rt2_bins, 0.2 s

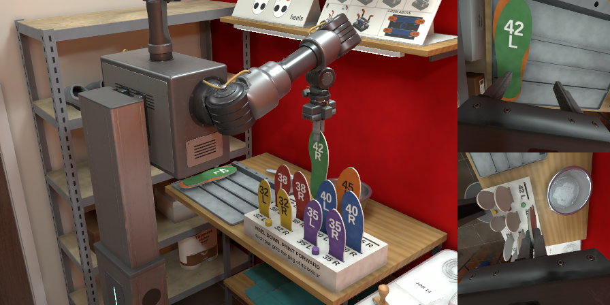R 575 -109 1094, 0 0 -100, 100 -7 0, 4. L 511 415 860, 14 -9 -99, -13 -99 7, 85. Base. Camera -682 -1155 1722, 59 71 -39, 76 -65 -4

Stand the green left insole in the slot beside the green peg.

0 119 116 122 128 128 128 254 132 156 112 138 145 141 57 128 128 128
